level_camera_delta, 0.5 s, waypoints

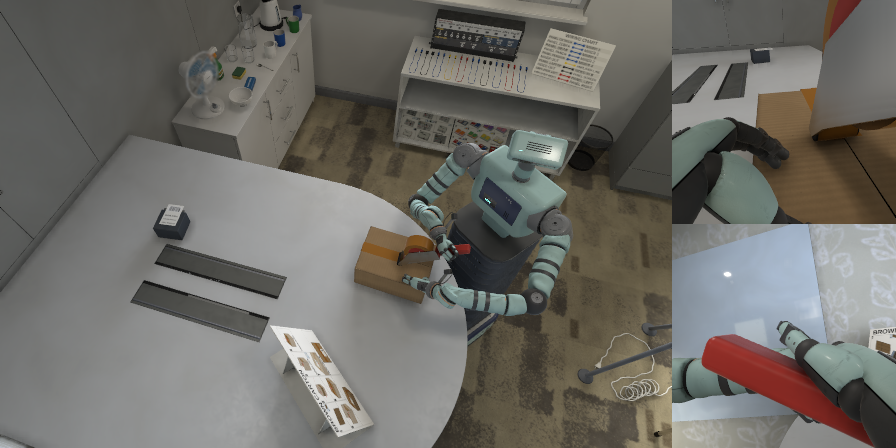R 433 1451 839, 68 40 -61, -49 -37 -79, 0, tips 55 80 66, 18 35 70, 4 35 62. L 290 1569 832, 5 74 67, 99 3 -10, 65, tips 13 -1 104, 18 -78 106, 6 -78 105. Base. Camera 2758, -1 82 57, 100 2 0

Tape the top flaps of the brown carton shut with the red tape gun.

R568505474499499499500t499500500i501500493m501501495 L500508501499500497501t501500500i500500500m492499501 B500500500
